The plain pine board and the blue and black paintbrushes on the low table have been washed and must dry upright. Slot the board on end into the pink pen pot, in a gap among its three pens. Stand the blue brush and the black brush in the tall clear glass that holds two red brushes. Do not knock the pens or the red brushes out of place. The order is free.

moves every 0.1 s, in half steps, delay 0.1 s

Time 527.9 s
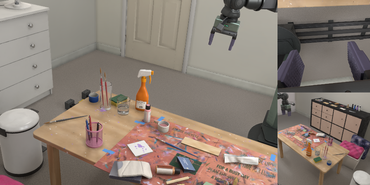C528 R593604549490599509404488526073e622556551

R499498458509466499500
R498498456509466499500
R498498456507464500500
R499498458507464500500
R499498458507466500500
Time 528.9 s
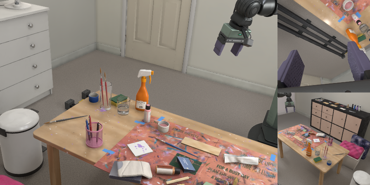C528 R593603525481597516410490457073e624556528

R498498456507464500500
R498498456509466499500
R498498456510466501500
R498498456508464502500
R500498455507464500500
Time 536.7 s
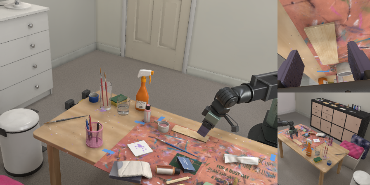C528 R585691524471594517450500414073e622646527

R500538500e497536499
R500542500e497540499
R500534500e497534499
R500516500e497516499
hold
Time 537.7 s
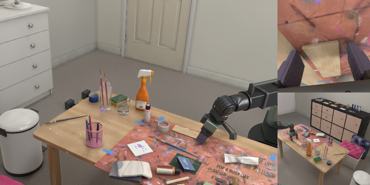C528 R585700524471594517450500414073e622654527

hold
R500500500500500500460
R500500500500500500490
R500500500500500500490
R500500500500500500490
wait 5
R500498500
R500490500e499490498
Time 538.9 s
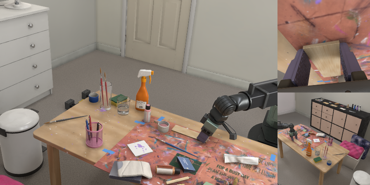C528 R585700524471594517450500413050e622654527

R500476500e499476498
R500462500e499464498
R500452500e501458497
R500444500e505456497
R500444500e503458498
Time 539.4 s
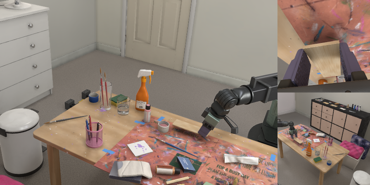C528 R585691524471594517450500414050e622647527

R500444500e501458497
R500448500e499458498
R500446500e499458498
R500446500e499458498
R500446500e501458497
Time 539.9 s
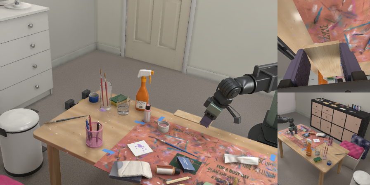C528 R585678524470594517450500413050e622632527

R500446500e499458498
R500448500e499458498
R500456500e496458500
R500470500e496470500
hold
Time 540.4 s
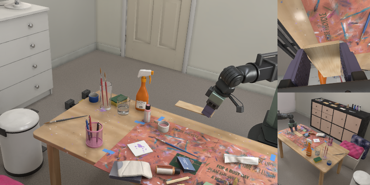C528 R586666523471594517450500413050e622620527

hold
hold
hold
hold
B500498501
B500494505
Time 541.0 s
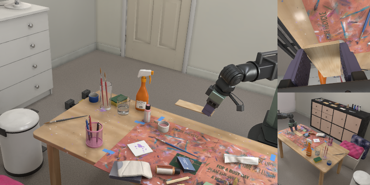C528 R585666523471594517450500413050e622620527

B500487510
B500480515
B499473520
B498467524
B498462528
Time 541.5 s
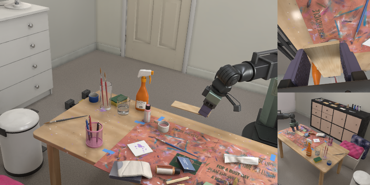C528 R579666521470594515456500410050e615620527

B497457532
B496451536
B494446540
B491442542
B488439544
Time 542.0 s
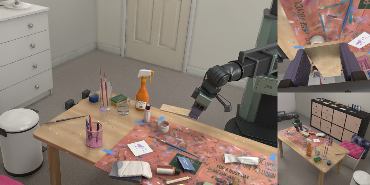C528 R567666516468594510469500405050e602620526

B486437546
B484435548
B480434549
B477434550
B475435550
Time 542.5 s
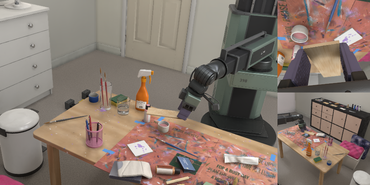C528 R554666513467594504487500401050e586620530

B473436549
B471439548
B469443546
B469446545
B470450542
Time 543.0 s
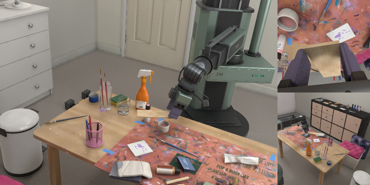C528 R544666514467594498506500400050e573620537

B470455539
B471460536
B473465533
B475470529
B478475525
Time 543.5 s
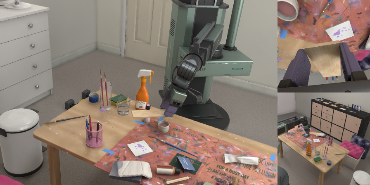C528 R540666517467594493520500402050e565620544

B483480520
B487485515
B490490511
B494495506
hold
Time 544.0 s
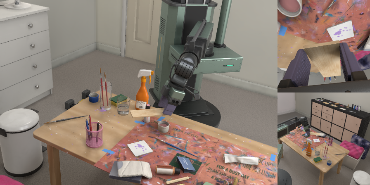C528 R539666519468594492525500403050e563620547

hold
hold
hold
R496500500504496500500
R489500502508492502500
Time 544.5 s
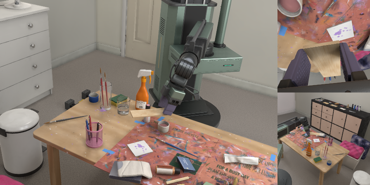C528 R539666519468594492526501403050e562620547

R482500502515488505500
R475498502519482504500
R471498502524478504500
R469496503528478506500
R469494503528478506500
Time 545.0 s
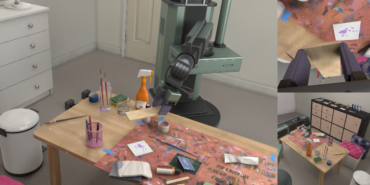C528 R532666520465594503540518410050e558620543

R467492504529476505500
R467490504529476505500
R468488502528476506500
R466488503528476506500
R466486503527476504500
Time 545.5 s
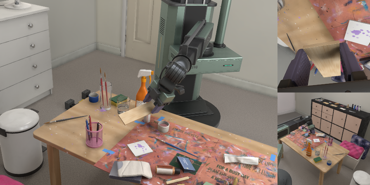C528 R523664521458588519558543431050e553620536

R465486501527474504500
R465484501527474504500
R466482503527476504500
R466482503527476504500
R468482502529476505500
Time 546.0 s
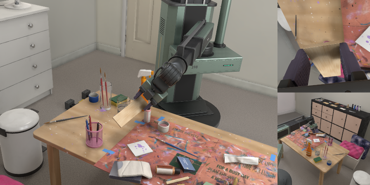C528 R514659522448580530570560460050e548620531

R468480502529476505500
R469478501528478503500
R472478501531480504500
R475476502531480504500
R478474502531482504500
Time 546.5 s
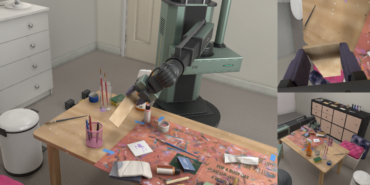C528 R505654522438568539573568495050e545621526

R479472501533484503500
R483470499535486503500
R485468498535488503500
R483468496535490503500
R484468494536492501500
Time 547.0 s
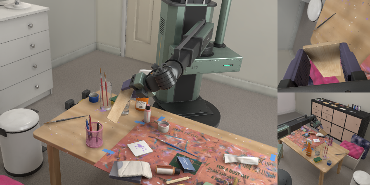C528 R499645522430550551569565531050e543620520

R483468492536492501500
R479468490537494498500
R477468486538494497500
R472470482537494495500
R464474480535496492500
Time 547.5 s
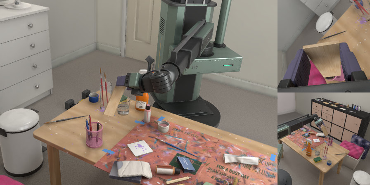C528 R493636519428533561569547555050e538620512

R457478473533496488500
R452482469534494486500
R449486464531494482500
R445492459529494482500
R451496457524494482500
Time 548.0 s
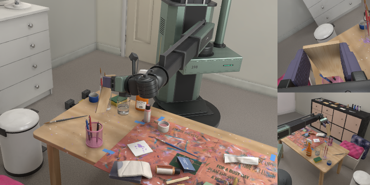C528 R479632509429524567571516569050e524620500

R460500464518496484500
R471504473511496488500
R480504480508498490500
R491502489504498495500
hold
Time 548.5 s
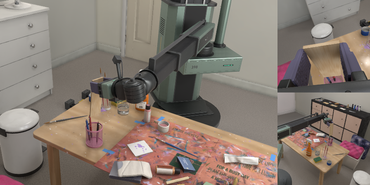C528 R472632502430525568570500572050e517620492

hold
hold
hold
R500508500e499508498
R500520500e499520498
R500532500e499534498
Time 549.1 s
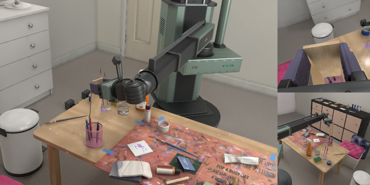C528 R472634503430525567569501572050e517621492

R500544500e499540498
R500554500e497544499
R500556500e497542499
R500550500e499542498
R500550500e499542498
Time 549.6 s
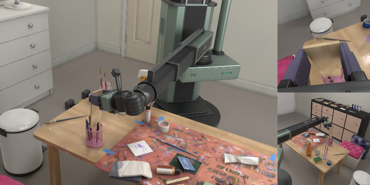C528 R472647503430526567569501572050e517635492

R500550500e499542498
R500550500e499542498
R500548500e499542498
R502548499e499542498
R502548499e499542498
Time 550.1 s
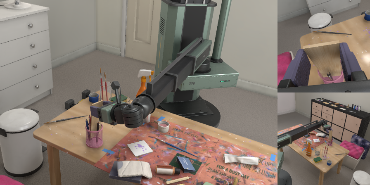C528 R472659503430526567569501572050e517645492

R500544500e499542498
R500536500e499542498
R500522500e499526498
hold
hold
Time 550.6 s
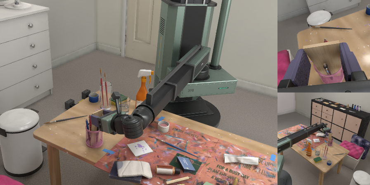C528 R472667502430524567569501572050e517656492

R500500500499500498522
hold
hold
hold
hold
hold
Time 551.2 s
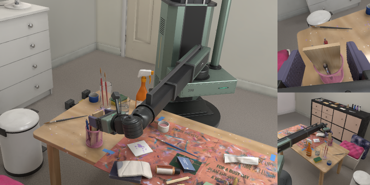C528 R472667502430525567569500572072e517655492

hold
R504500495
R510500489
R520500483
R527500476
R535498466
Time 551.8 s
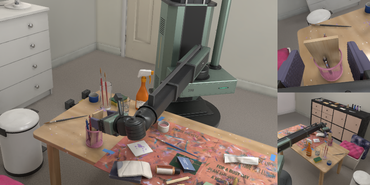C528 R475668499430525567569501572072e520655490

R542498459
R537500465
R526500474
R515500486
hold
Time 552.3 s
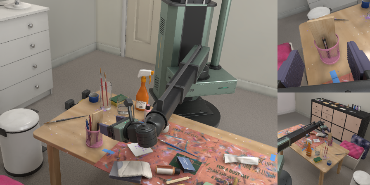C528 R485667490430525567569501572072e528655481

hold
hold
R500492500e500492500
R500476500e500476500
R500460500e500462500
R500454500e500456500
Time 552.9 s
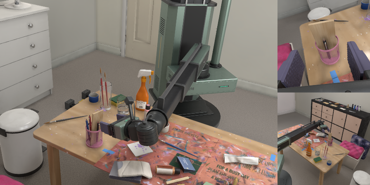C528 R485664490430525567569501572072e528653481

R500460500e500460500
R500472500e500474500
Re500490500
hold
hold
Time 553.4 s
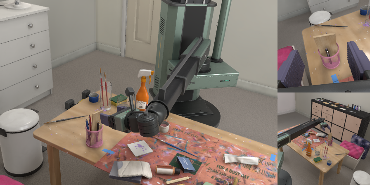C528 R485657490430525567569501572072e528644481

hold
R508508505498500497468
R517518508495500492500
R529530512492498484500
R541540516488498477500
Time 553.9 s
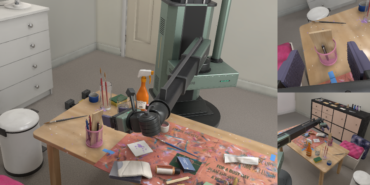C528 R488660492432532565569498573072e531644483

R549548521484498475500
R552554521482496471500
R552554521481496470500
R549550521481496470500
R548548519479496471500
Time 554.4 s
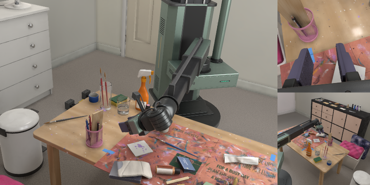C528 R502674498442560555565493576040e539645494

R551546517477496472500
R556542517474494474500
R557540515472494475500
R552536514475494476500
R545534514475496476500
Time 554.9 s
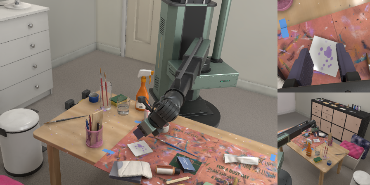C528 R517685502457583535559497581040e547644509

R537532514476498473500
R534526512477498472500
R533522510477498472500
R533518510479498471500
R533514510479500471500
